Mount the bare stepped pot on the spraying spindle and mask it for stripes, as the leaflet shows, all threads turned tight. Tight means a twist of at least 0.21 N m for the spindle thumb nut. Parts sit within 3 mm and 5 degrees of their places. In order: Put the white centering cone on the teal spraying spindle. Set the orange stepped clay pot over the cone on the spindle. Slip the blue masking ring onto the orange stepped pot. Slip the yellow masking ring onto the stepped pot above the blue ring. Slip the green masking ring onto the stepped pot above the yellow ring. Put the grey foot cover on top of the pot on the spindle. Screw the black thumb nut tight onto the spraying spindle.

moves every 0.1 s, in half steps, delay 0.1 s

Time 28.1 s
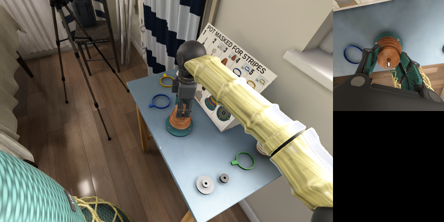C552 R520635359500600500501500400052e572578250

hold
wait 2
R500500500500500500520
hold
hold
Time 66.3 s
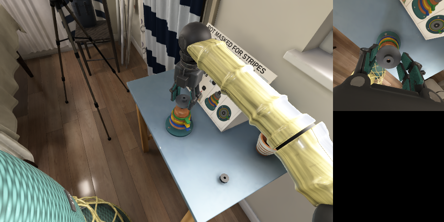C552 R520622360500600500583500444060e571576251

R497502499
R497506499
R499508498
R499510498
R498510501
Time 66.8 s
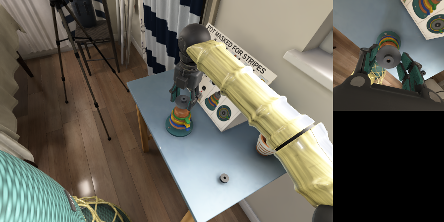C552 R520624359500600500583500444060e572577250

R498510501
R500510500
R500510500
R500510500
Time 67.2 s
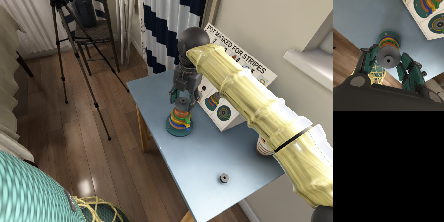C552 R520626359500600500583500443060e572578250

R500512500
R500512500
R499510498
R500510500
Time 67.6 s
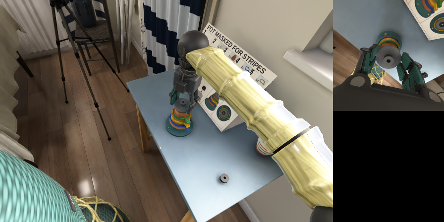C552 R520628359500600500583500444060e572579250

R500510500
R500510500
R500510500
R500510500
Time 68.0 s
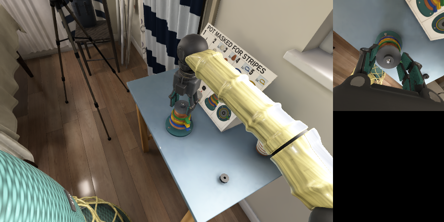C552 R520631359500600500583500444060e572580250

R500510500
R500508500
R500510500e501510502
R500510500e503516501
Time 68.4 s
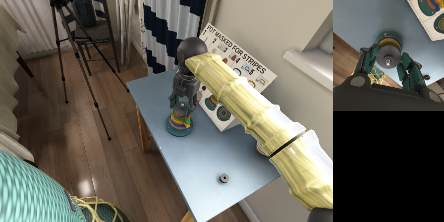C552 R520633359500600500583500444060e572581250

R500514500e501510502
R500516500e502510499
R500500500
hold
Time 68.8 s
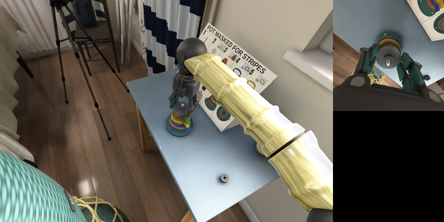C552 R520633359500600500583500443060e572582250

hold
hold
hold
hold
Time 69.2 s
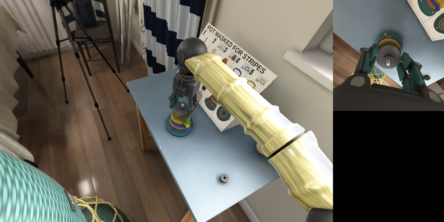C552 R520633359500600500583500443060e572582250

R500500500500500500520
hold
hold
hold
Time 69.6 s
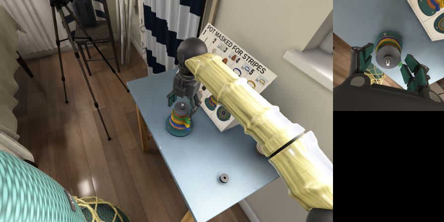C552 R520633359500600500582500443080e573582250

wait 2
R498494501
R500482500
R503458497
R509440485
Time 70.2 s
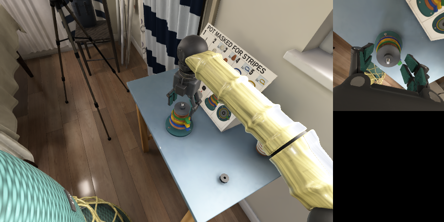C552 R520630359500600500583500443080e572581250

R526442455500504500500
R545460425500508500500e519490417
R557492408500510500500e522506400
R560522405498512501488e522522393
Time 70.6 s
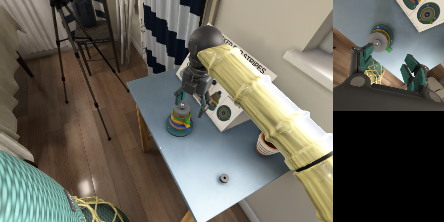C552 R527619347500600501580501440080e574576240

R560538405498512501500e518532391
R560544405498512501482
R559544403497512499500
R557544404499514498500
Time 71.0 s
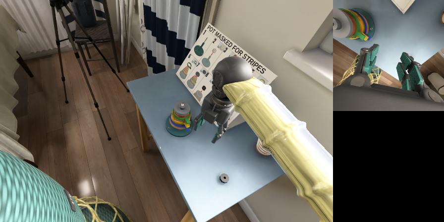C552 R541628326499600500574501433058e579582215

R556544406500514500500e494530391
R554548411498512501500e491536399
R546560426497510499500e490538416
R533566447499508498500
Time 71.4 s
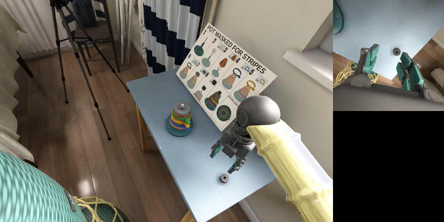C552 R554639307499600500567501426058e578588190

R517556470
R506540489500502500500
R499524498
R500512500
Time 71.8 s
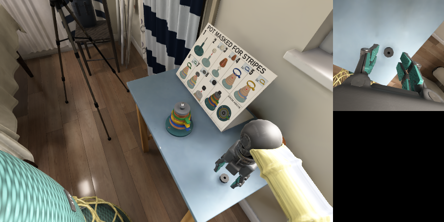C552 R558650301500600500565500424058e577595181

hold
hold
hold
R498500501
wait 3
R500508500500498500500
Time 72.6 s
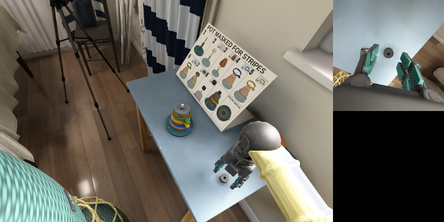C552 R558651301500600500565500424058e577595181

R500520500498494501500
R500532500498492501500
R498536501499490498500
R498528501
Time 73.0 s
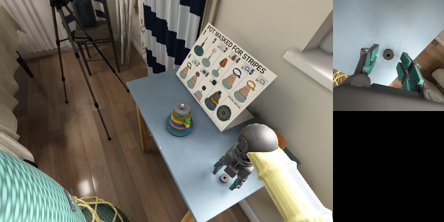C552 R558656301500600499569500427058e577597182

R498518501
hold
R500502500
R500498500500500500461
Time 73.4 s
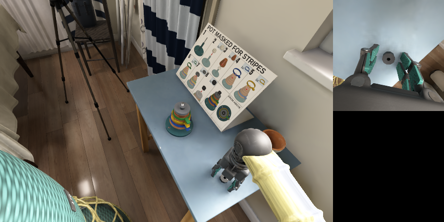C552 R558660301500600499570499429058e577598182

hold
hold
hold
hold
